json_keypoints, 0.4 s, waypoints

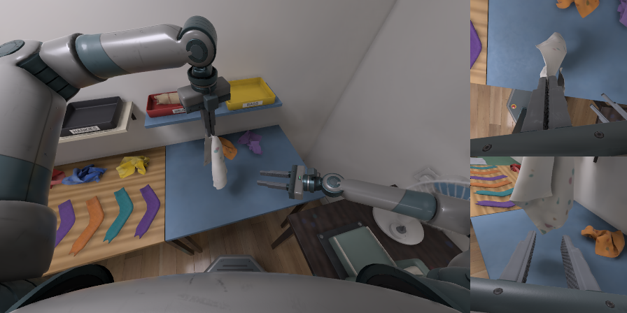R 473 -115 223, 32 89 -34, 94 -34 -1, 40. L 524 83 442, 7 5 -100, 52 -85 0, 3. Base. Head 0 52. Camera 131 -2 807, 62 0 -79, 0 -100 0
{"right": {"points": [434.7, -221.1, 263.8, 444.7, -104.8, 223.2, 500.8, -125.0, 222.8]}, "left": {"points": [516.0, 77.3, 562.0, 530.5, 73.4, 442.4, 518.5, 93.0, 442.5]}, "base": [0.0, 0.0, 0.000], "head": [-0.001, 0.902]}

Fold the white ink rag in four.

{"right": {"points": [434.7, -221.0, 263.8, 444.7, -104.6, 223.2, 500.8, -124.9, 222.8]}, "left": {"points": [515.9, 77.2, 562.1, 531.1, 72.2, 442.5, 517.8, 94.0, 442.6]}, "base": [0.0, -0.1, 0.000], "head": [-0.001, 0.901]}
